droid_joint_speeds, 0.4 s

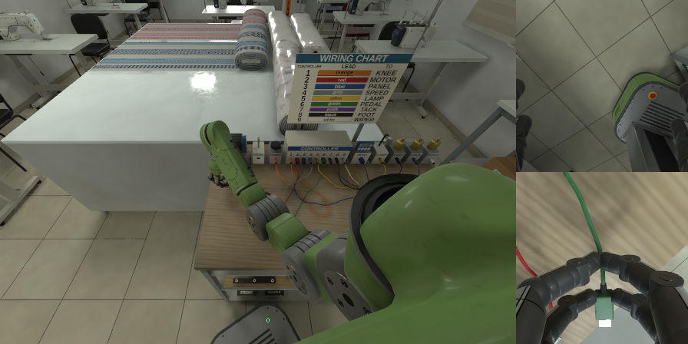R joints -3 22 33 55 127 139 30, 609 -169 62, 3 1 -100, -17 99 0, 0, tips 19 -6 147, 18 4 146, -18 15 146, -18 -12 146. L joints 54 -17 52 79 62 -151 121, 299 500 26, 0 0 -100, 38 -93 0, 126, tips 18 74 147, 18 -74 147, -18 -74 147, -18 74 147. Torso joints 728. Base. Head -30 50. Camera 100 -37 721, 56 -32 -76, -50 -87 0

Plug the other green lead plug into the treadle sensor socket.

[0.15, -0.16, 0.22, 0.05, -0.24, 0.31, 0.01, 1.00, 0.000, 0.000, 0.000, 0.000, 0.000, 0.000, 0.000, 0.000, 0.000, 0.000, 0.000, 0.000, 0.00, 0.00, 0.00, 0.00, 0.00, 0.00, 0.00, 0.00, 0.000, 0.000, 0.000, 0.000, 0.000, 0.000, 0.000, 0.000, 0.000, 0.000, 0.000, 0.000, 0.000, 0.000, 0.000, 0.000, 0.00, 0.00]
